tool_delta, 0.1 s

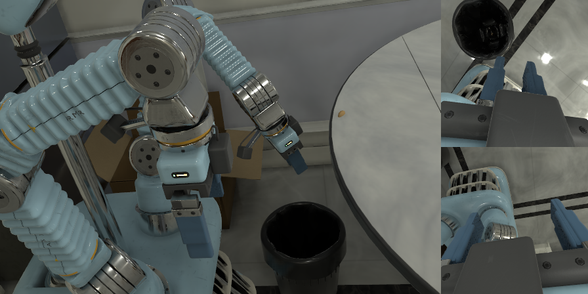R -87 390 413, 0 100 0, -12 0 -99, 94. L 62 652 827, 31 94 14, 36 2 -93, 28. Camera 1283, -10 57 82, 98 17 0

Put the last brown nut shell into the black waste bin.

R500500500500500500500 L525506448505505489500
